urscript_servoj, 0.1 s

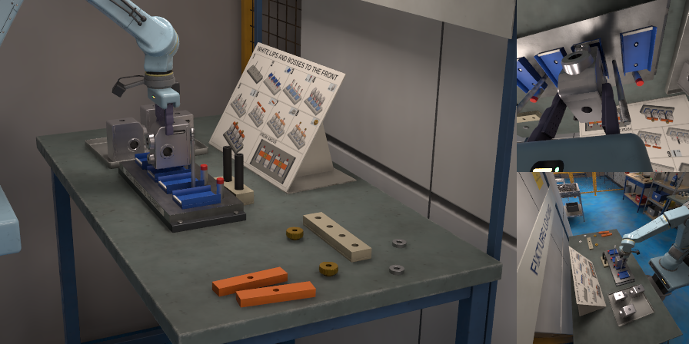R joints -12 25 -24 107 -3 58 -34, 525 -50 155, 0 0 -100, 0 100 0, 51. Torso joints 521. Base. Camera -64 -1854 707, 40 86 -33, 91 -42 0
servoj([-0.2142, 0.4357, -0.4216, 1.8752, -0.0474, 1.0202, -0.5912])
rq_move(76)
set_torso([0.521])
set_base([0.000, 0.000, 0.0000])

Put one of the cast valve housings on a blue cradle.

servoj([-0.2140, 0.4500, -0.4182, 1.8835, -0.0359, 0.9898, -0.5818])
rq_move(110)
